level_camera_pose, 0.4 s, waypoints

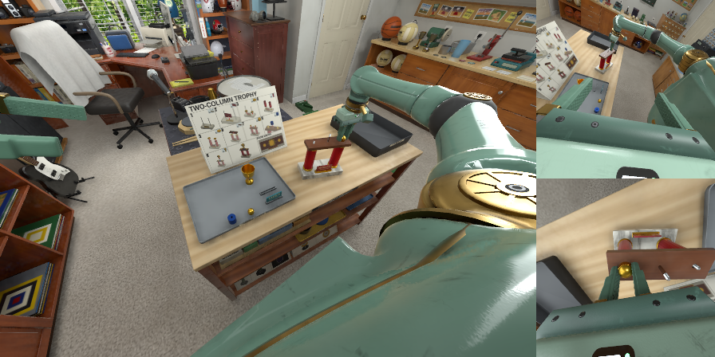R 301 434 597, -1 100 1, -93 -1 -37, 22. L -268 132 203, 85 37 39, 47 -16 -87, 110. Camera 619, 0 76 65, 100 0 0
R575608399499600501407499463022 L433533301585537539547484413110

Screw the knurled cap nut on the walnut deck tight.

R575609399498600501410498544016
